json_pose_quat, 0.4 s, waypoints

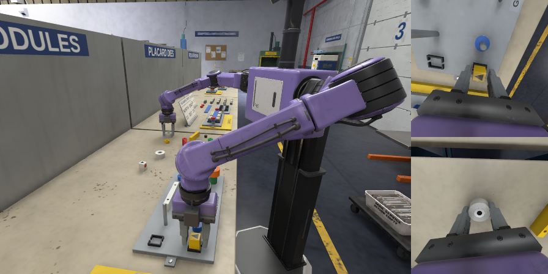R 474 -452 883, 0 0 -100, -97 24 0, 44. L 526 372 901, 0 0 -100, -90 43 0, 39. Base. Camera 625 744 1307, -29 -89 -35, -95 30 2
{"right": {"position": [0.474, -0.452, 0.883], "rotation": [0.000, 0.617, -0.787, -0.001], "gripper": 0.044}, "left": {"position": [0.526, 0.372, 0.901], "rotation": [0.001, 0.533, -0.846, -0.001], "gripper": 0.039}, "base": [0.000, 0.000, 0.000]}

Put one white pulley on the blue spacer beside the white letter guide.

{"right": {"position": [0.477, -0.420, 0.945], "gripper": 0.034}, "left": {"position": [0.526, 0.370, 0.949], "rotation": [0.000, 0.587, -0.810, -0.001], "gripper": 0.044}}
